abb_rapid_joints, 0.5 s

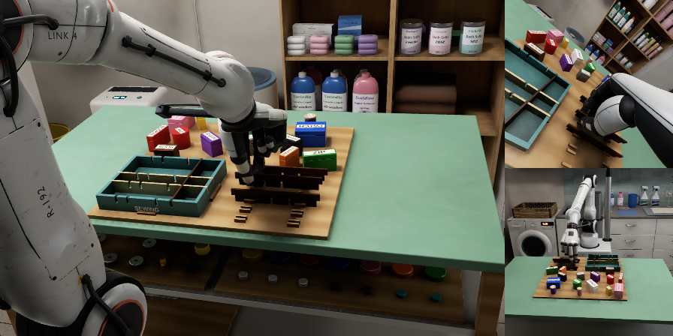R joints 16 -12 134 26 22 -48, 541 -72 56, 10 -1 -99, 99 0 10, 0, tips 21 56 176, 33 76 178, 9 76 177, -14 57 90, -30 56 81. Torso joints 412. Base. Camera -332 -343 559, 84 26 -47, 25 -97 -8
MoveAbsJ [15.5,-12.0,133.8,26.2,21.9,-47.7], vmax, fine, tool0;
g_MoveTo 0.0;
Set_thumb [21.2,55.7,175.9];
Set_index [33.5,76.1,177.7];
Set_middle [8.6,76.0,177.4];
Set_ring [-13.8,57.1,90.3];
Set_little [-30.0,55.5,81.3];
Set_torso [411.9];
Set_base [0.0,0.0,0.0];

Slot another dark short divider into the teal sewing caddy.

MoveAbsJ [18.4,-14.2,128.2,30.9,44.5,-78.0], vmax, fine, tool0;
Set_thumb [23.1,71.8,170.6];
Set_index [31.5,67.1,174.7];
Set_middle [8.6,67.0,173.4];
Set_ring [-13.7,58.1,82.5];
Set_little [-29.7,57.5,74.8];
Set_base [-0.1,-0.1,0.0];
